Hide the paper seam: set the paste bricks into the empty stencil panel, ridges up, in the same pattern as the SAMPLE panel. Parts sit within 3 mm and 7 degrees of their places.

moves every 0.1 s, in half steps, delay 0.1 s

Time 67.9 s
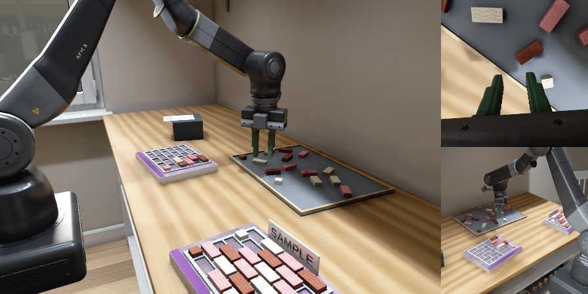C518 R528575457499600500593501464028e455460436

R591504458499466498500
R590514460499466498500
R582520464501468497500
R571524468502470499500
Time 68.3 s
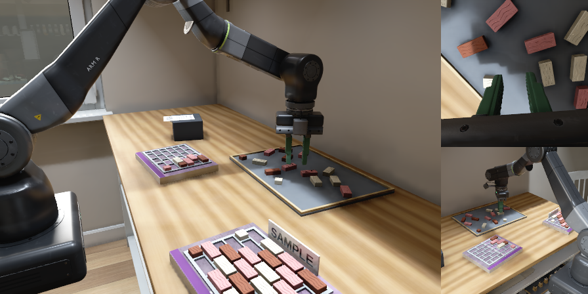C518 R548577448499600500599501490028e468470433

R550522476499476498500
R528518485499486498500
R511508495
hold
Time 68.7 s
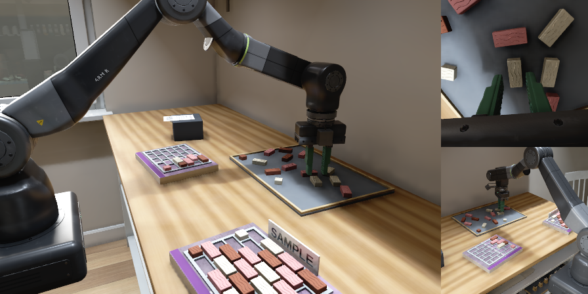C518 R558581444500600500600500504028e477479432

hold
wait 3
R498500501
hold
R498498501
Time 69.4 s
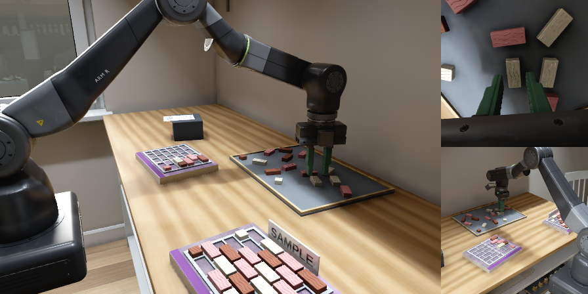C518 R558582444500600500600500504028e477479432

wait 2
R498506501
R496514502
R496518500
R497516499
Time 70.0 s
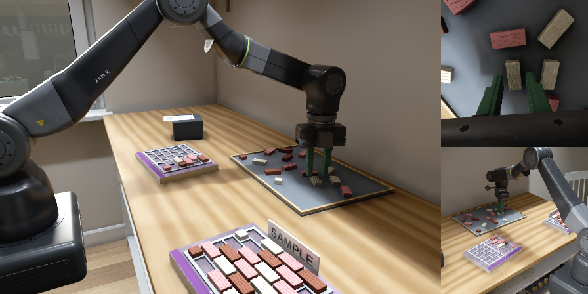C518 R558583444500600500600500504028e477480432

R499512498
R500508500
R498504501
hold
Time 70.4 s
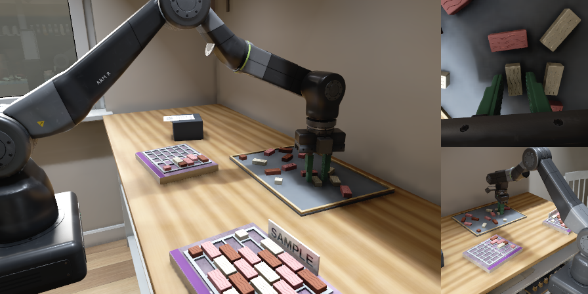C518 R558586444500600500600500504028e478482432

hold
R499498498500500500472
hold
R498498501
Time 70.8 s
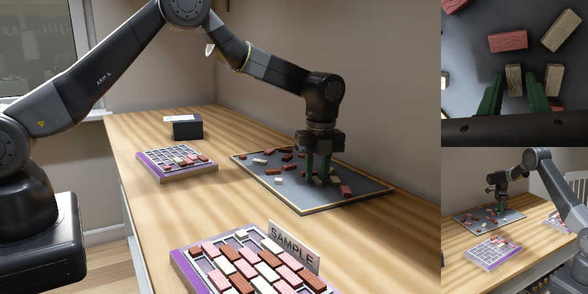C518 R558587444500600500600500504028e478482432

hold
hold
hold
R499482498
R496466500
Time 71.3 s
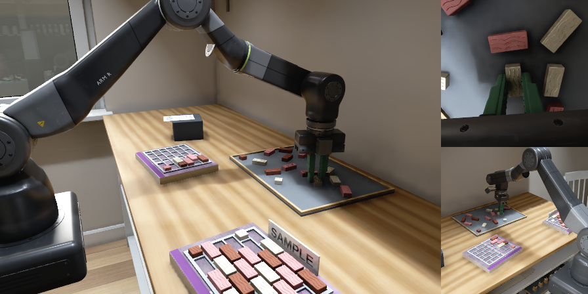C518 R558587444500600500600500504017e478482432

R484450503500496500500
R468448507500494500500
R445458513500492500500
R420476518500490500500
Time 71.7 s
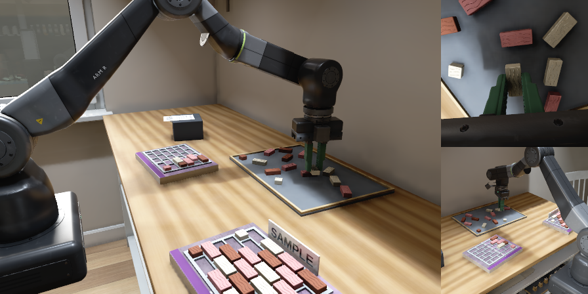C518 R555578445500600500600500506017e474475431

R405488522500488500500
R399494523500486500500
R395496525498486501500
R395498525499486503500
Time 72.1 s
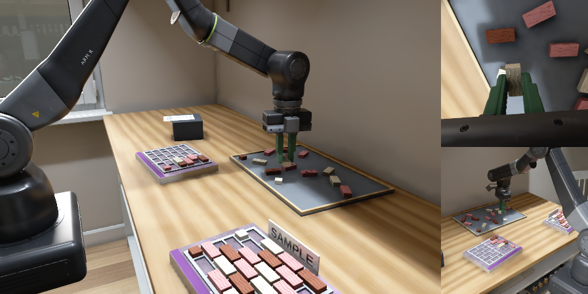C518 R536575450501600500599499515017e461463433

R395498525501488502500
R395498525500488500500
R394496523500486500500
R395498525501486502500
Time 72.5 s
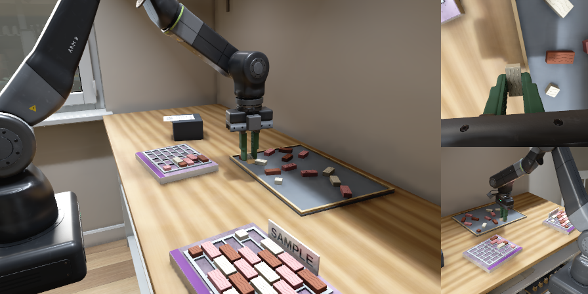C518 R513574455500600500597500525017e447453434

R395498525501488502500
R395498525500488500500
R394498523500486500500
R396500522501486502500
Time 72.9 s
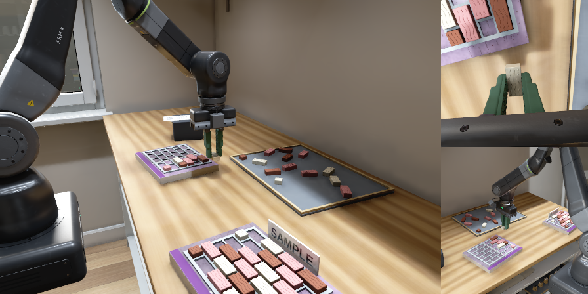C518 R490574461501600500594500534017e434447435

R397506524501488502500
R400510522501488502500
R412512519500488500500
R428514516500488500500
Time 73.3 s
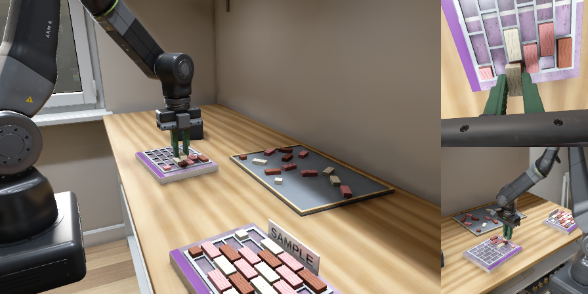C518 R468576466500600500590500544017e422443435

R452512510501492502500
R476508504
R491504500
hold
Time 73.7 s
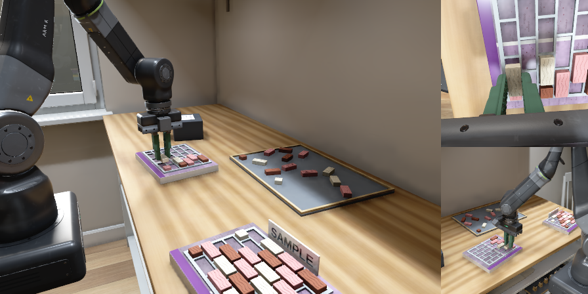C518 R457578468500600500587500549017e417442437

hold
hold
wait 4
R501506497
R501514497
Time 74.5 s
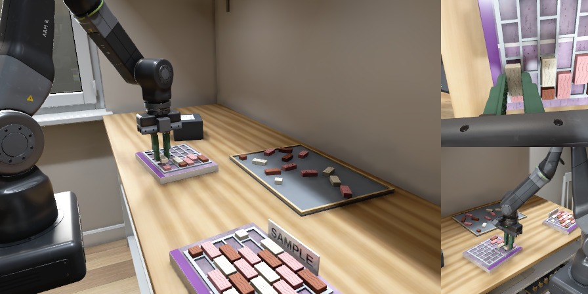C518 R457579468500600500587500549017e417442437

R500516500
R500512500
R499508498
R499506498
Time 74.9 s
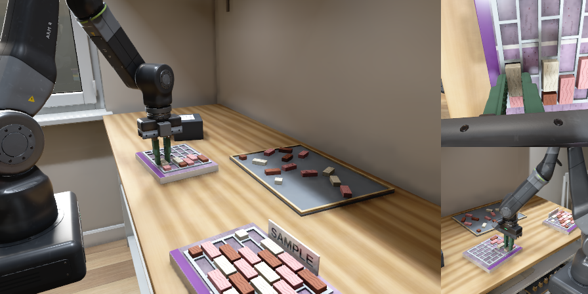C518 R457582468500600500587500549017e419443440

R499506498
R500504500
R500502500
hold
hold
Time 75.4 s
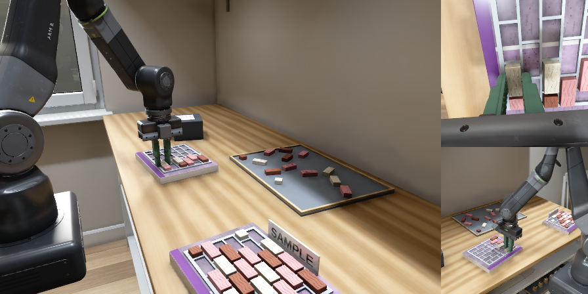C518 R457583468500600500587500549017e420444441

R499500498500500500511
hold
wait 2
R499494498
R499486498
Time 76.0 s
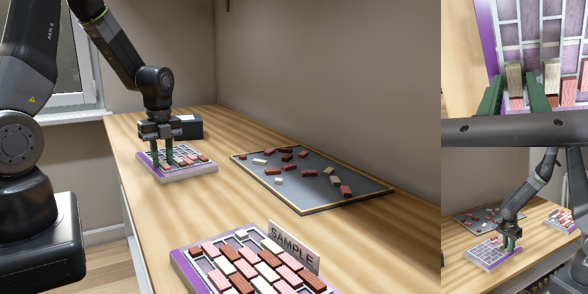C518 R457583468500600500587500549028e420444441

R509474500502496499500
R526466504502492499500
R547470508500488500500
R568480511498484501500
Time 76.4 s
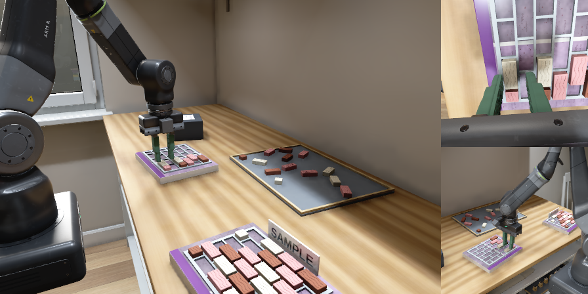C518 R459578469500600501586500551028e418442437

R585488515500480500500
R597494516499478498500
R601496516499478498500
R601498516500478500500
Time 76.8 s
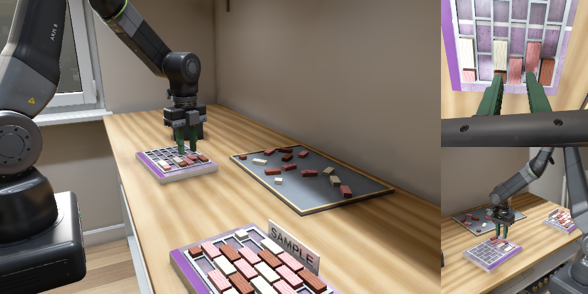C518 R477575472500600500578500563028e427446439

R601498516502478499500
R601500516501478497500
R599504517499480498500
R597512516500480500500
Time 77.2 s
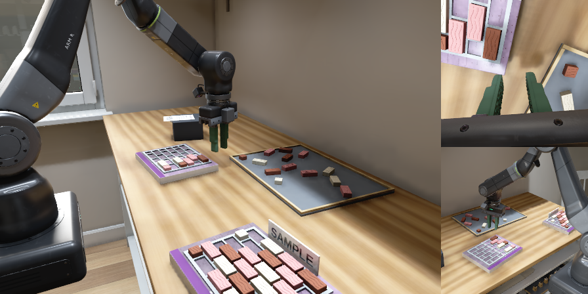C518 R499575476500600500566500575028e440453443

R590520515500480500500
R578524514501480497500
R557522510501484497500
R532516503
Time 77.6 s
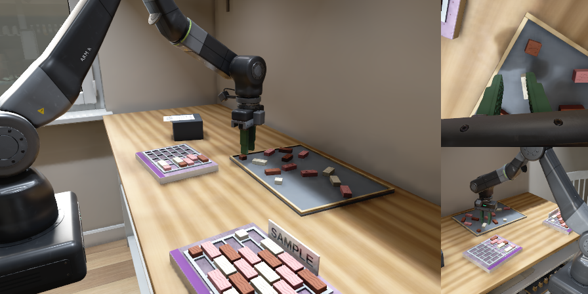C518 R519579480500600500554500584028e453464448

R513508501502496499500
hold
R500500500
hold
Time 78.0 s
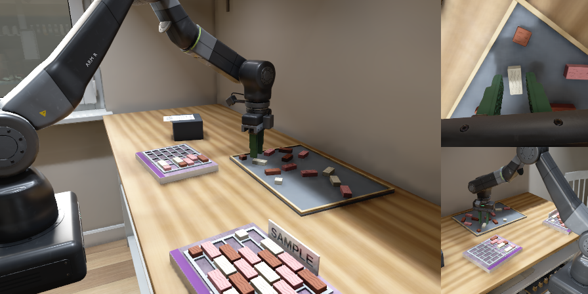C518 R524582480500600501550500587028e456467449

hold
R497504499
R497512499
R498518501
R500516500
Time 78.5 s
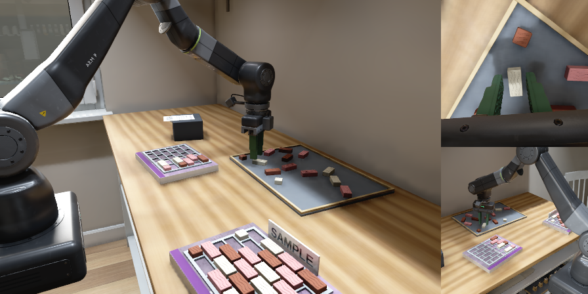C518 R524583480500600501550499587028e457468449

R499512498
R499508498
R497504499
hold
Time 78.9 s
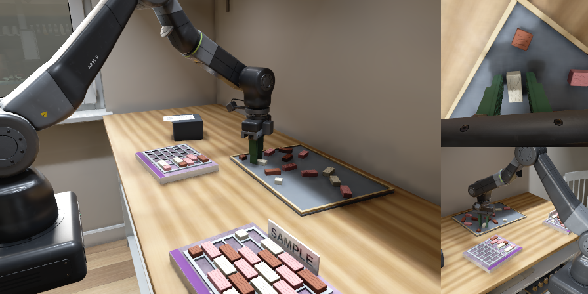C518 R524586481500600501550500587028e458470450

hold
R499498498499500498472
hold
hold
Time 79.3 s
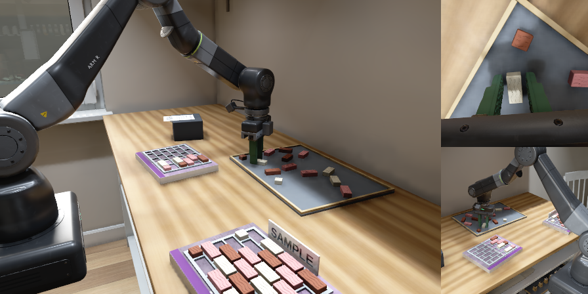C518 R524587481500600500550499587028e458470450

hold
hold
hold
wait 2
R499484498
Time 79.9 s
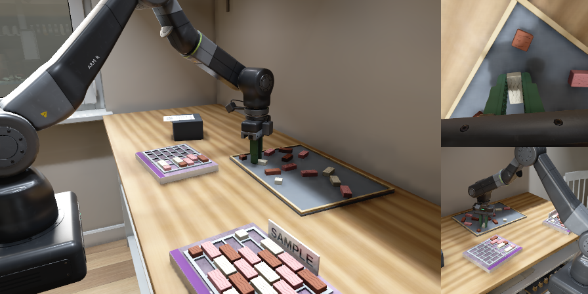C518 R524587481501600500550500587017e458470450

R497466499
R485452500500504500500
R468446501500510500500
R442458502500516500500
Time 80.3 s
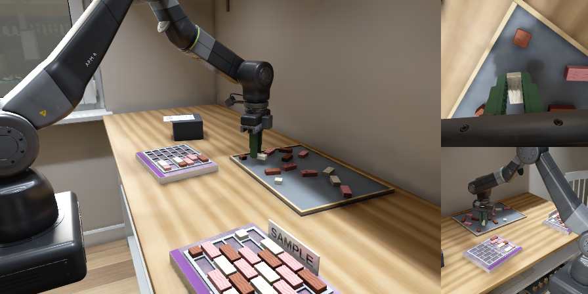C518 R523581481501600500551499586017e455466449

R421474504501522502500
R407488506499526503500
R399494505498526501500
R395498505500526500500
